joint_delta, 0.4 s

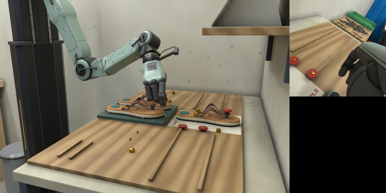R joints -11 21 97 -31 -91 63, 698 24 87, 19 9 -98, 55 -83 3, 23, tips 22 26 130, 23 84 131, 8 52 90, -13 49 79. Torso joints 667. Base. Camera 1212 -689 343, -63 74 -25, 76 65 0

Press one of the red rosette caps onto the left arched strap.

R505598324496529455499t500500499i500499500m499500500r500500500 B500500500
